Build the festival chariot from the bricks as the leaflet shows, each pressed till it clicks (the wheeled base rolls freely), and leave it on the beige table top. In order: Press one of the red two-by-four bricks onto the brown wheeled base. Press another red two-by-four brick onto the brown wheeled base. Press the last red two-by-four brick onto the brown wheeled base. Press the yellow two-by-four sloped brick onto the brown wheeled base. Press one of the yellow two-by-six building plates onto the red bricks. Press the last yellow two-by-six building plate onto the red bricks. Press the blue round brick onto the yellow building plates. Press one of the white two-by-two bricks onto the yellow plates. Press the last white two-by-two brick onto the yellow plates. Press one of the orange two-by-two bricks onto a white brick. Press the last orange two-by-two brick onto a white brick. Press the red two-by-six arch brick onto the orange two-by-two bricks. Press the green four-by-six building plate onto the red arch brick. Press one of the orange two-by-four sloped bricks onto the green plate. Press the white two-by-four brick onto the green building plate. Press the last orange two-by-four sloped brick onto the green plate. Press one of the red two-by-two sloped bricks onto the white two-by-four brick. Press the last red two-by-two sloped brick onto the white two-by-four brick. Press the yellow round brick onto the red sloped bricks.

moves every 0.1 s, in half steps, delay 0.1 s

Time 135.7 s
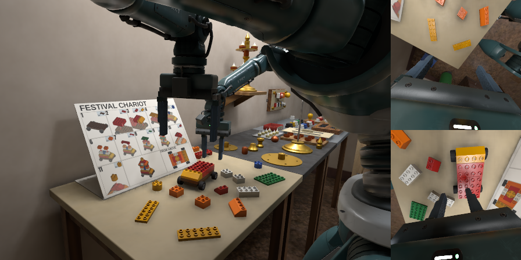C511 R518561446500600498404500528045e575473484 L496530371500600500595500470103e471469300

R607502574490452501500 L529622492500444498500e488552527
R604500575490452499500 L525616493502450500500
R607502574488452498500 L519600497502468500500
R607502574488454498500 L510580497
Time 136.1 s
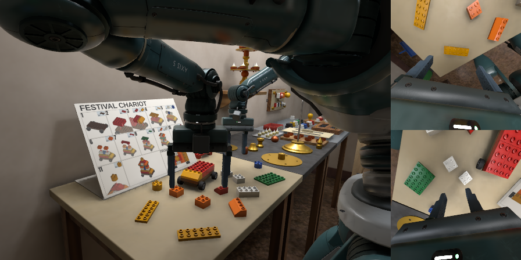C511 R541561462501600490400500493045e602473494 L502557370500600500599500511103e468480305

R601510573492462497500 L504550499500496500500
R588518565496474497500e592522495 L502524500
R559532543498486498500 L498510502
R529540520 L498504500
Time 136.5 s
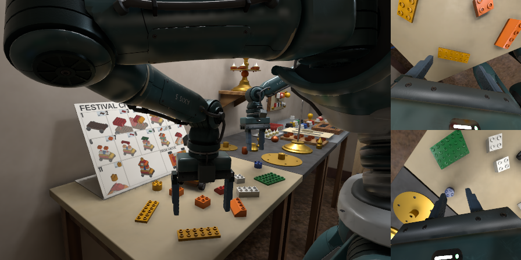C511 R562563477505599484406500466045e626476495 L504569369500600500598500517103e468486309

R507528505500498500500
R500510502
hold
hold
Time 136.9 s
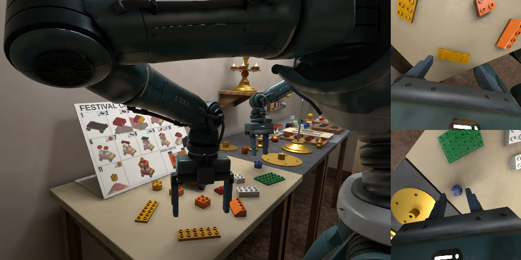C511 R566569480506598484407500463045e628478494 L504570369500600500599500517103e468486309

L496524499
L492546497
L494554497
L496550499
